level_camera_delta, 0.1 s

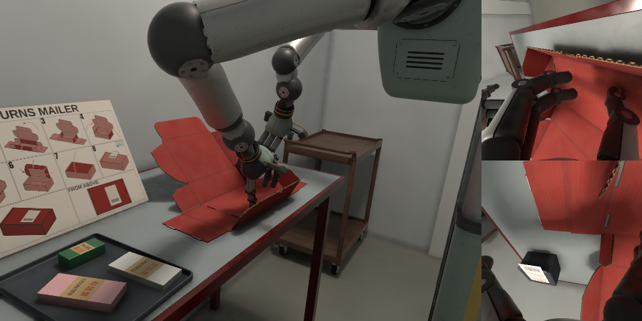R 127 301 1164, -8 93 36, -58 25 -78, 126, tips 0 -102 125, 23 102 129, 0 102 129, -23 104 127. L 96 332 967, 39 67 63, -51 73 -46, 47, tips 0 78 143, 23 4 137, 0 14 133, -23 -74 147. Base. Camera 407, 2 28 96, 100 -6 0

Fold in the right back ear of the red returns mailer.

R528472514498501495500t500500500i500501500m500500500r500499501 L507511498502500493503t500503499i500500500m500500500 B500500500
